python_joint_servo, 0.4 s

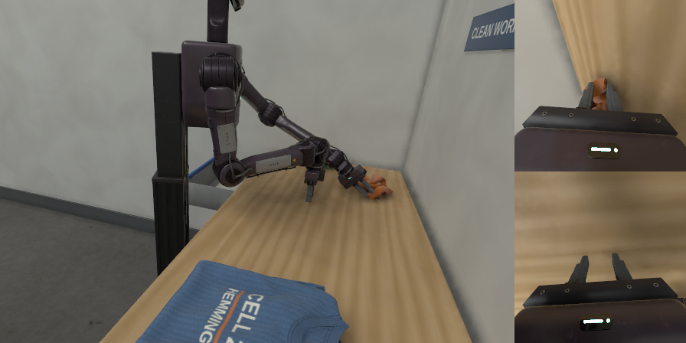R joints 3 -6 -19 97 -23 -103 -117, 432 -47 851, 0 -1 -100, 36 93 -1, 44. L joints 47 17 -70 53 -8 -20 -43, 720 53 832, 74 -28 -61, -46 45 -76, 23. Torso joints 800. Base. Camera 112 -1152 1372, 9 93 -36, 100 -7 7
right.servo_j([0.058, -0.108, -0.331, 1.691, -0.401, -1.799, -2.043])
right.gripper.move(0.044)
left.servo_j([0.813, 0.296, -1.222, 0.930, -0.131, -0.356, -0.755])
left.gripper.move(0.023)
torso.move(0.800)
base.move(0.000, 0.000, 0.000)

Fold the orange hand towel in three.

left.servo_j([0.813, 0.297, -1.220, 0.930, -0.134, -0.356, -0.754])
left.gripper.move(0.017)
